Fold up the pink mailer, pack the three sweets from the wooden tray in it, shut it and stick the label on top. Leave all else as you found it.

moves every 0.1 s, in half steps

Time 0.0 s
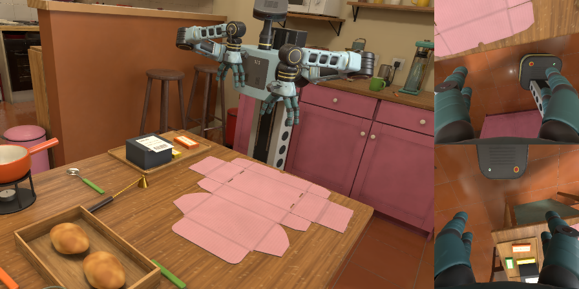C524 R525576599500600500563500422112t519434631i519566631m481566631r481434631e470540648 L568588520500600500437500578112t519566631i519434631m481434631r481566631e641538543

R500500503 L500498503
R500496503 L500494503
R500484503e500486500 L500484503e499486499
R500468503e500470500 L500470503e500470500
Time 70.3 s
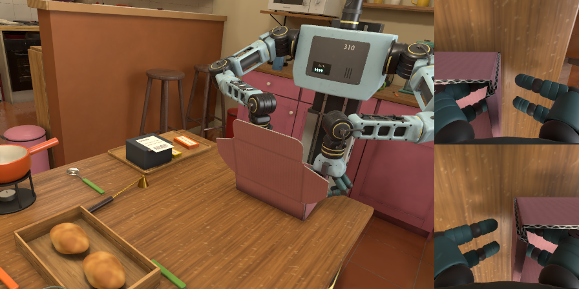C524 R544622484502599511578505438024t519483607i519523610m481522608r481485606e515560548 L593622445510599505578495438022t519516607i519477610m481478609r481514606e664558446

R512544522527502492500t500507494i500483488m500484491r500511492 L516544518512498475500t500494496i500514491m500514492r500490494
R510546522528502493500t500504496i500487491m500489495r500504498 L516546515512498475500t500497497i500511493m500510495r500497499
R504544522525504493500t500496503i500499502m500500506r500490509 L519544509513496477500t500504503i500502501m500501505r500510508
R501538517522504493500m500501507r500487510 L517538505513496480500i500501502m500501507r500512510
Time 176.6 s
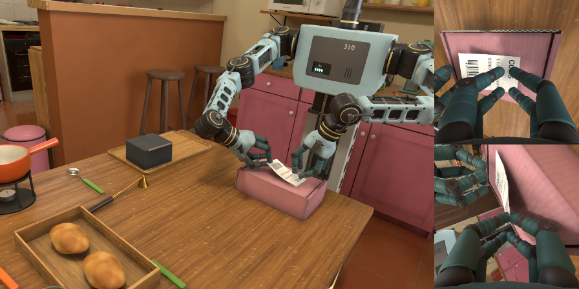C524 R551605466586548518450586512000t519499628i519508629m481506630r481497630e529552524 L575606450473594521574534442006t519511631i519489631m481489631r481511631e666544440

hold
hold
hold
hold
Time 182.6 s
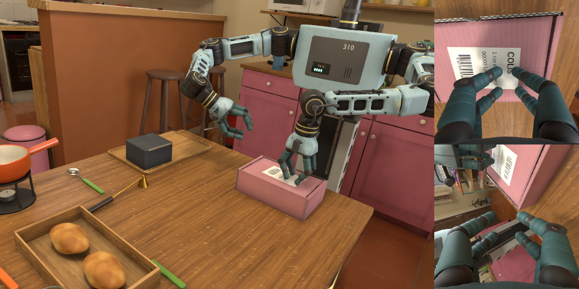C524 R534592489581557491445581517029t519478631i519523631m481522631r481478631e503543568 L570610449497600502575503434012t519515631i519486631m481486631r481522633e646540443

R469454569493532505500 L500530497
R485472540 Lr500496499
L503504500r500497500
R499498501 L501486501r500496500
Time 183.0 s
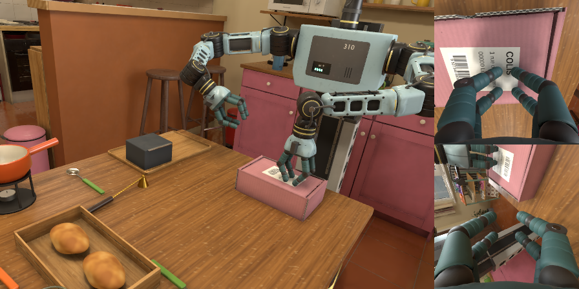C524 R530587498578559477446581522029t519478631i519523631m481522631r481478631e502538583 L569612449500600499574499433011t519514631i519486631m481486631r481516631e644541444

L515482516
L533484535
L537502539r500500499
L528522526r500501500
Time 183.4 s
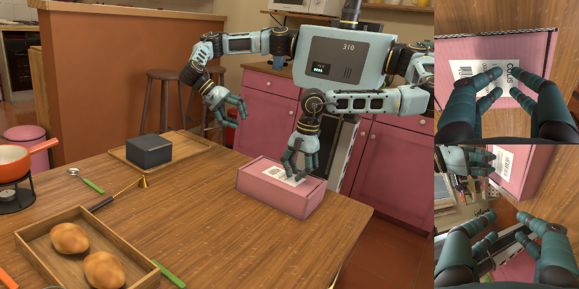C524 R529586498578558478446581522029t519478631i519523631m481522631r481478631e502538583 L573610453500600499574500433011t519514631i519486631m481486631r481513631e648541442

L515528511
L504520504
L503502503
L501484501
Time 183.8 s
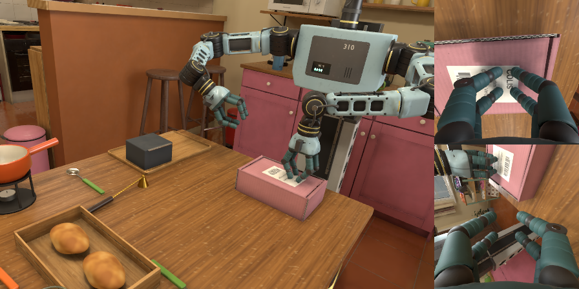C524 R529587498578558478446581522029t519478631i519523631m481522631r481478631e502538583 L574612454500600499574500433011t519514631i519486631m481487631r481513631e648542442

L484480518e478488504
L457482542e447492517
L454504547
L469522534
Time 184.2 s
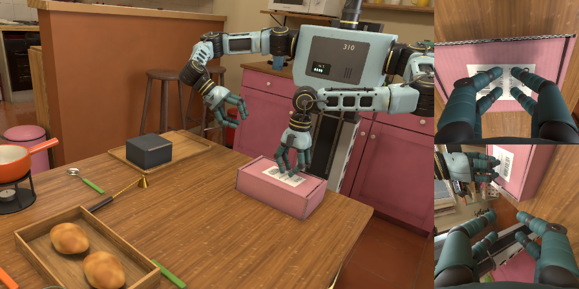C524 R529586497578558478446581522029t519478631i519523631m481522631r481478631e502538583 L569610459500600500574500433011t519514631i519486631m481486631r481514631e643541444

L488528513
L500518503
hold
hold
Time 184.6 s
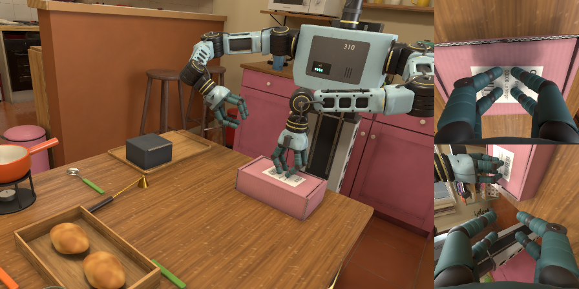C524 R530586498578558478446581522029t519478631i519523631m481522631r481478631e502538583 L567612460499600499574500433011t519514631i519486631m481487631r481514631e641542445

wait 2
R501500499 Lr500499501
R501500496 Lm500499501
hold
R501500496
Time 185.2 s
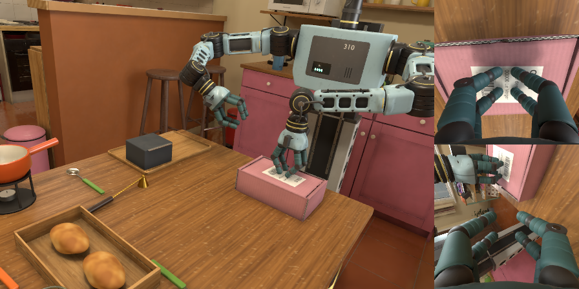C524 R529587497578558478446581522029t519478631i519523631m481522631r481478631e502538582 L567612460499600499574500433011t519514631i519486631m481487631r481514631e641542445

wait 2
L503510500r500499501
L503496500
L500482497r500498501
L483480480m500499501
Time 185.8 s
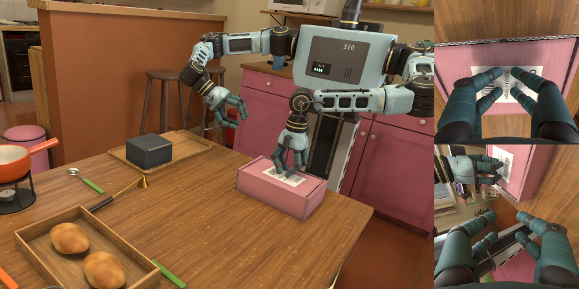C524 R529587497578558478446581522029t519478631i519523631m481522631r481478631e502538582 L567611460500600499574500433011t519514631i519486631m481486631r481513631e641542445

L470486465r500499500
L473508467m500501500r500501500
L485526481
L495526493
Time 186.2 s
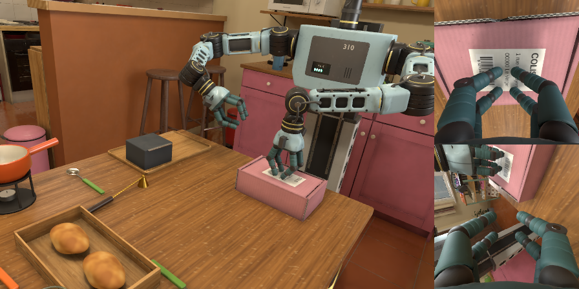C524 R529587497578558478446581522029t519478631i519523631m481522631r481478631e502538583 L562611455500600500574500433011t519514631i519486631m481486631r481513631e637542447

L501514499
L503498497r500501500
L499484501
L476482524
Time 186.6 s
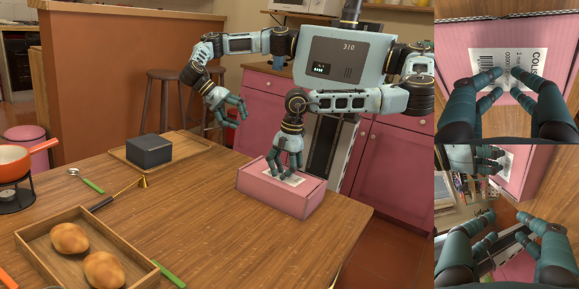C524 R529587497578558478446581522029t519478631i519523631m481522631r481478631e502538582 L562611455500600500574500433011t519514631i519486631m481487631r481513631e637542447

L455488546e447494528
L458508546
L476524529
L493524510
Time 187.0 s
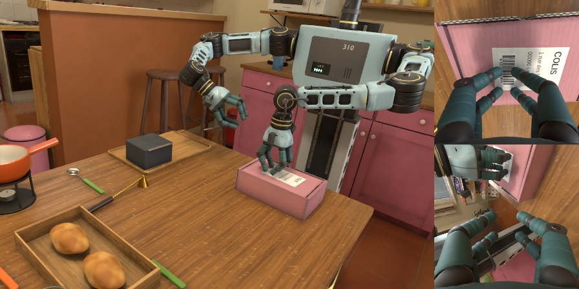C524 R529587497578558478446581522029t519478631i519523631m481522631r481478631e502538583 L555612461500600500574500433011t519514631i519486631m481487631r481514631e630542451

L501514501
L503498500m500498500r500499500
L506482503
L521480519m500498501r500499501
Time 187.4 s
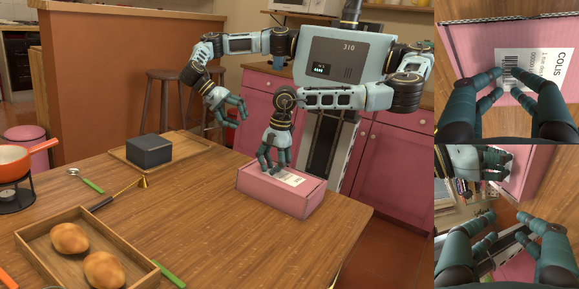C524 R529587497578558478446581522029t519478631i519523631m481522631r481478631e502538582 L555611462500600500574500433011t519514631i519486631m481487631r481514631e630542451

L537488537
L536510535
L524526522
L509526508
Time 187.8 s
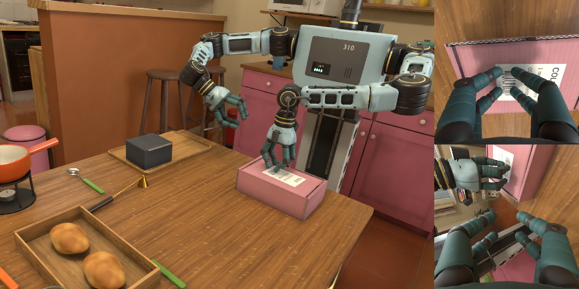C524 R529587497578558478446581522029t519478631i519523631m481522631r481478631e502538583 L560612466500600500574500433011t519514631i519486631m481486632r481513632e633543449

Lm500501499
L504514501
hold
hold
L504496501
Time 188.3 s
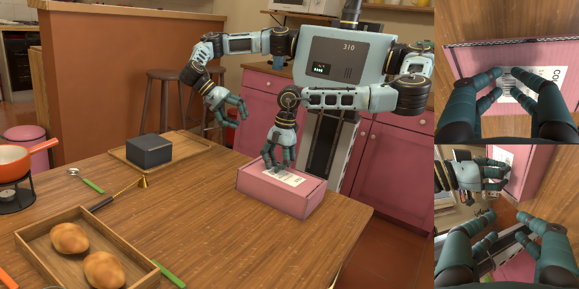C524 R529587497578558478446581522029t519478631i519523631m481522631r481478631e502538582 L560612467499600499574500433011t519514631i519486631m481486631r481513631e633543449

L503480497r500501500
L503480481
L503486467r500501500
L503510470e504496498
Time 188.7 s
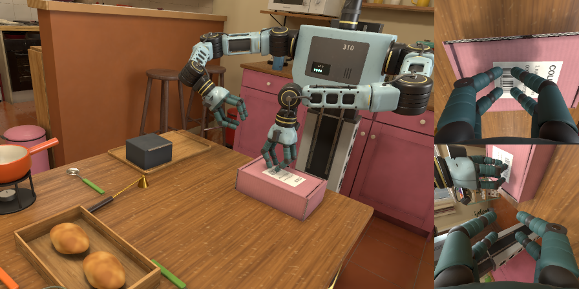C524 R529587497578558478446581522029t519478631i519523631m481522631r481478631e502538583 L560610464500600500574500433011t519514631i519486631m481486631r481514631e634542448

L503526481
L503526494
L503512500
L503496500m500500501r500500501
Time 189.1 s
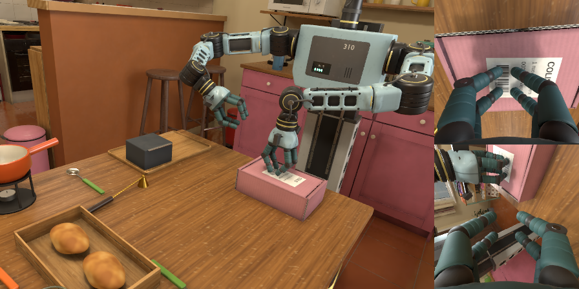C524 R529586497578558478446581522029t519478631i519523631m481522631r481478631e502538583 L560612462500600499574500433011t519514631i519486631m481486630r481514630e634542449

L508480494
L535478470
L561482448
L563496449
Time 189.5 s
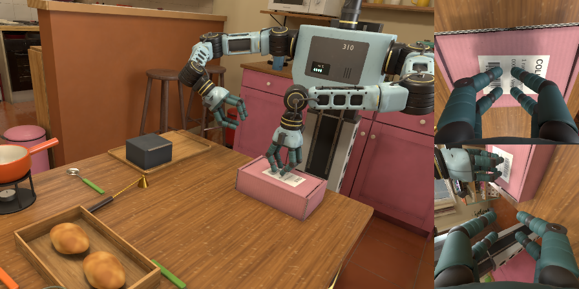C524 R529587497578558478446581522029t519478631i519523631m481522631r481478631e502538583 L564610458500600500574500433011t519514631i519486631m481486631r481514631e639541446

L542508466
L520520483
L508528494
L503522500
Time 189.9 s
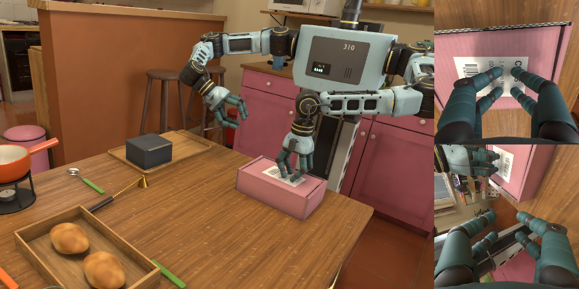C524 R529587497578558478446581522029t519478631i519523631m481522631r481478631e502538583 L569612453500600500574500433011t519514631i519486631m481487631r481514631e644542444

hold
hold
hold
L503514500
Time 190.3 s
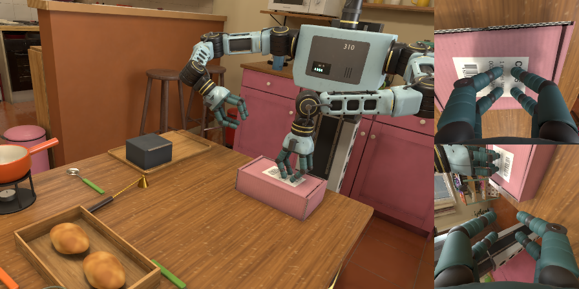C524 R529587497578558478446581522029t519478631i519523631m481522631r481478631e502538582 L569612453499600499574500433011t519514631i519486631m481487631r481514631e644542444

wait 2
L503492500
R501500499 L507468498t500507500i500494500m500492500r500506500
L526434486t500508500i500492500m500489500r500510500e526462483
L550408472m500491500r500508500
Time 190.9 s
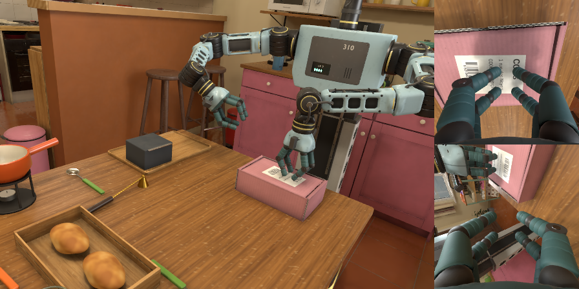C524 R529587497578558478446581523029t519478631i519523631m481522631r481478631e502538582 L570608453500600500574500433019t519518631i519483631m481482631r481518631e645540443

L576404458t500504500i500495500m500496500
L595416446
L606432437
L610444433
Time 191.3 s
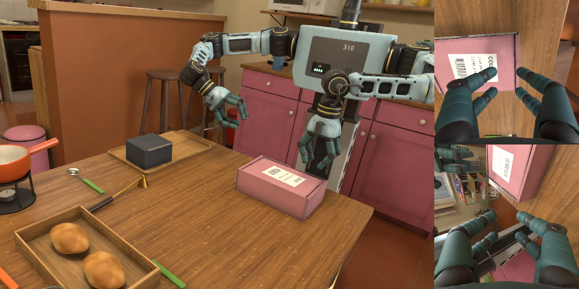C524 R529587497578558478446581522029t519478631i519523631m481522631r481478631e502538583 L582595446499600500574500433027t519522631i519478631m481477631r481522631e661533439

L614450431
L610454435
L580466454e573480507
L544480475
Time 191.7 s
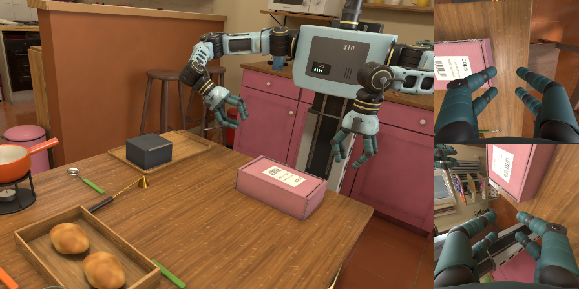C524 R529587497578558478446581522029t519478631i519523631m481522631r481478631e502538583 L601586434499600500574501433028t519522631i519478631m481477631r481522631e678529439

hold
hold
hold
hold
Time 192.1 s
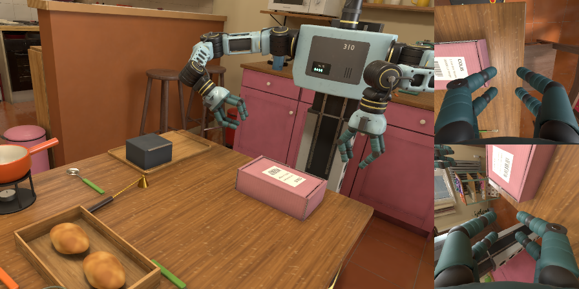C524 R529587497578558478446581522029t519478631i519523631m481522631r481478631e502538583 L603585433500600500574500433028t519522631i519478631m481477631r481522631e679528439

hold
hold
hold
hold
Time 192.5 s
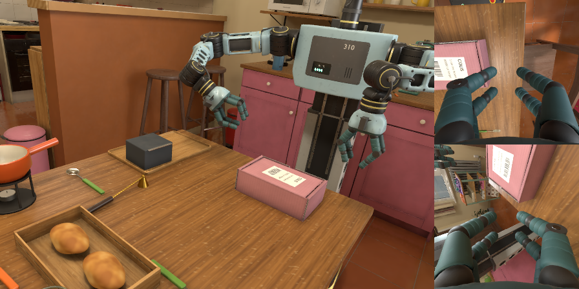C524 R529587497578558478446581522029t519478631i519523631m481522631r481478631e502538583 L603585433500600500574500433028t519522631i519478631m481477631r481522631e679528439

hold
hold
hold
hold
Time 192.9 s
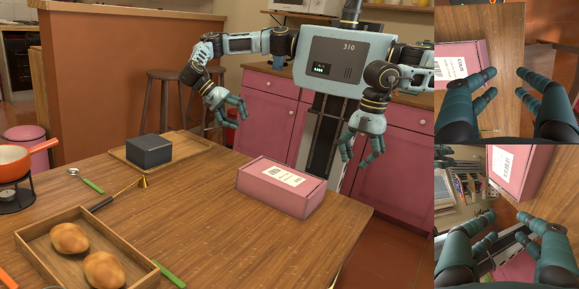C524 R529587497578558478446581522029t519478631i519523631m481522631r481478631e502538583 L603585433500600500574500433028t519522631i519478631m481477631r481522631e679528439

done
